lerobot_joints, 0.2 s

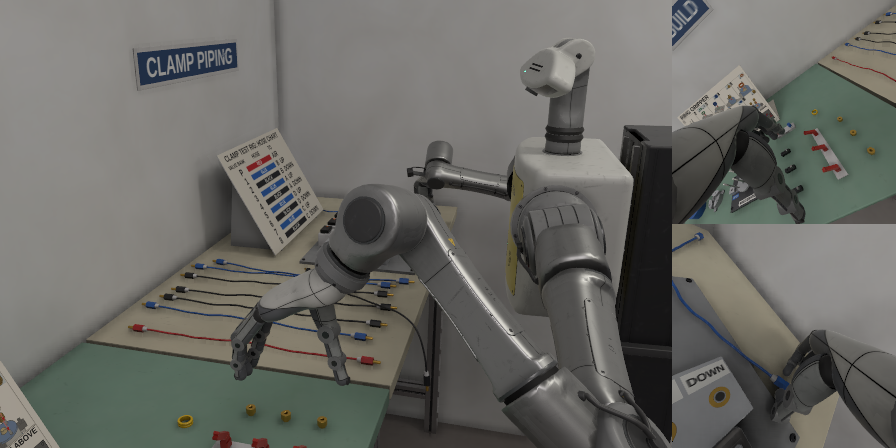R joints -23 63 25 116 33 -89 72, 368 -723 867, 0 0 -100, 36 -93 0, 12, tips 17 31 122, 18 71 124, 7 47 80, -11 43 71. L joints -12 70 47 135 81 -96 27, 402 529 1052, 0 0 -100, -100 0 0, 104, tips 9 10 133, 25 -112 135, 7 -113 135, -11 -113 131. Torso joints 650. Base. Camera 192 1183 1469, 22 -92 -32, -97 -23 -1
{"right_j1.pos": -23.4, "right_j2.pos": 62.7, "right_j3.pos": 24.7, "right_j4.pos": 116.1, "right_j5.pos": 32.9, "right_j6.pos": -89.4, "right_j7.pos": 72.0, "right_grip.pos": 11, "right_thumb_x.pos": 16.5, "right_thumb_y.pos": 31.0, "right_thumb_z.pos": 121.7, "right_index_x.pos": 17.7, "right_index_y.pos": 70.9, "right_index_z.pos": 123.7, "right_middle_x.pos": 6.9, "right_middle_y.pos": 47.0, "right_middle_z.pos": 80.1, "right_ring_x.pos": -10.7, "right_ring_y.pos": 43.2, "right_ring_z.pos": 71.1, "left_j1.pos": -11.6, "left_j2.pos": 69.9, "left_j3.pos": 47.3, "left_j4.pos": 134.8, "left_j5.pos": 80.9, "left_j6.pos": -96.5, "left_j7.pos": 26.9, "left_grip.pos": 100, "left_thumb_x.pos": 8.8, "left_thumb_y.pos": 9.9, "left_thumb_z.pos": 133.1, "left_index_x.pos": 24.9, "left_index_y.pos": -112.4, "left_index_z.pos": 134.8, "left_middle_x.pos": 6.5, "left_middle_y.pos": -112.6, "left_middle_z.pos": 135.3, "left_ring_x.pos": -11.3, "left_ring_y.pos": -113.2, "left_ring_z.pos": 131.3, "t1.pos": 649.9, "forward.pos": 0.0, "left.pos": 0.0, "turn_left.pos": 0.0}

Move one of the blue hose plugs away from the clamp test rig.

{"right_j1.pos": -23.4, "right_j2.pos": 62.5, "right_j3.pos": 24.3, "right_j4.pos": 115.9, "right_j5.pos": 32.5, "right_j6.pos": -89.2, "right_j7.pos": 72.2, "right_grip.pos": 10, "right_thumb_x.pos": 16.5, "right_thumb_y.pos": 32.0, "right_thumb_z.pos": 122.6, "right_index_x.pos": 17.7, "right_index_y.pos": 68.9, "right_index_z.pos": 123.6, "right_middle_x.pos": 6.8, "right_middle_y.pos": 47.2, "right_middle_z.pos": 79.7, "right_ring_x.pos": -10.7, "right_ring_y.pos": 43.2, "right_ring_z.pos": 71.2, "left_j1.pos": -11.5, "left_j2.pos": 70.0, "left_j3.pos": 47.2, "left_j4.pos": 134.8, "left_j5.pos": 80.9, "left_j6.pos": -96.5, "left_j7.pos": 27.0, "left_grip.pos": 100, "left_thumb_x.pos": 8.8, "left_thumb_y.pos": 9.9, "left_thumb_z.pos": 133.1, "left_index_x.pos": 24.9, "left_index_y.pos": -112.5, "left_index_z.pos": 134.9, "left_middle_x.pos": 6.5, "left_middle_y.pos": -112.6, "left_middle_z.pos": 135.3, "left_ring_x.pos": -11.3, "left_ring_y.pos": -113.2, "left_ring_z.pos": 131.3, "t1.pos": 649.6, "forward.pos": -0.1, "left.pos": 0.0, "turn_left.pos": 0.0}
